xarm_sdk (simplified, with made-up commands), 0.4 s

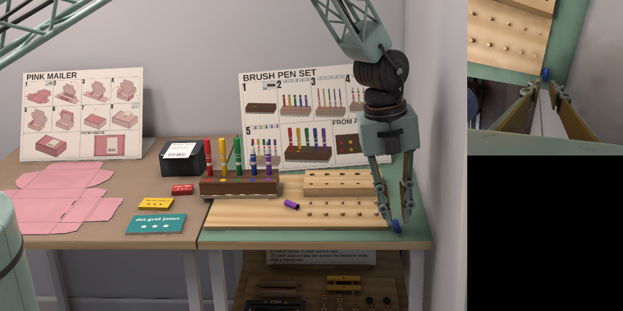R 526 -768 838, 1 -10 -99, 8 -99 11, 25. Base. Camera -761 -641 1519, 91 16 -38, 14 -99 -9
arm.set_servo_cartesian([525.9, -768.5, 837.6, 174.0, -0.2, 4.4])
arm.set_gripper_position(120)
base.move(0.0, 0.0, 0.0)

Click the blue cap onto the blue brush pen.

arm.set_servo_cartesian([522.4, -770.6, 821.4, 173.9, -0.2, 4.9])
base.move(-0.1, 0.0, 0.0)
